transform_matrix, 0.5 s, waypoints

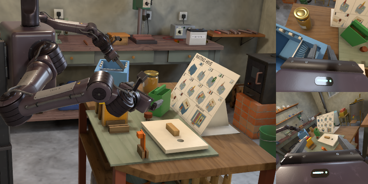R 322 -506 372, 76 63 -15, 56 -76 -34, 110. L 661 388 217, 66 -11 -75, -17 -99 0, 35. Base. Camera -298 -1601 792, 45 84 -31, 89 -46 5
right matrix: 0.326 0.556 0.765 0.322 -0.181 -0.757 0.627 -0.506 0.928 -0.343 -0.146 0.372; gripper: 0.110
left matrix: 0.736 -0.165 0.657 0.661 -0.124 -0.986 -0.110 0.388 0.666 0.000 -0.746 0.217; gripper: 0.035
base: 0.000 0.000 0.000

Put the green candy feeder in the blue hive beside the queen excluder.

right matrix: 0.326 0.556 0.765 0.322 -0.181 -0.757 0.627 -0.507 0.928 -0.343 -0.146 0.372
left matrix: 0.702 0.339 0.626 0.699 0.251 -0.941 0.228 0.198 0.666 -0.003 -0.746 0.224
